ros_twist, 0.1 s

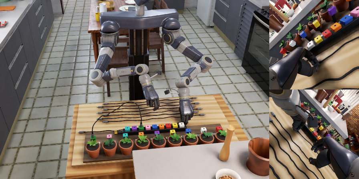R 522 27 103, 3 3 -100, 94 33 4, 25, tips 15 27 125, 24 67 125, 6 67 125, -10 40 66, -21 39 60. L 594 196 30, 0 0 -100, -100 -6 0, 7, tips 15 -35 124, 23 -58 125, 6 -57 125, -9 -40 61, -21 -40 55. Base. Camera 1816 -194 1125, -82 7 -56, 9 100 -2

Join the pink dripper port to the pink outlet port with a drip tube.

right_twist: {linear: {x: 0.000, y: 0.000, z: 0.000}, angular: {x: 0.00, y: 0.00, z: 0.00}}
right_gripper: {position: 0.025}
right_thumb: {thumb_x: 0.000, thumb_y: 0.000, thumb_z: 0.000}
right_index: {index_x: 0.000, index_y: 0.000, index_z: 0.000}
right_middle: {middle_x: 0.000, middle_y: 0.000, middle_z: 0.000}
right_ring: {ring_x: 0.000, ring_y: 0.000, ring_z: 0.000}
right_little: {little_x: 0.000, little_y: 0.000, little_z: 0.000}
left_twist: {linear: {x: -0.004, y: 0.009, z: 0.060}, angular: {x: 0.00, y: 0.00, z: 0.00}}
left_gripper: {position: 0.000}
left_thumb: {thumb_x: 0.000, thumb_y: 0.000, thumb_z: 0.000}
left_index: {index_x: 0.000, index_y: 0.000, index_z: 0.000}
left_middle: {middle_x: 0.000, middle_y: 0.000, middle_z: 0.000}
left_ring: {ring_x: 0.000, ring_y: 0.000, ring_z: -0.009}
left_little: {little_x: 0.000, little_y: -0.006, little_z: -0.014}
cmd_vel: {linear: {x: 0.000, y: 0.000}, angular: {z: 0.00}}
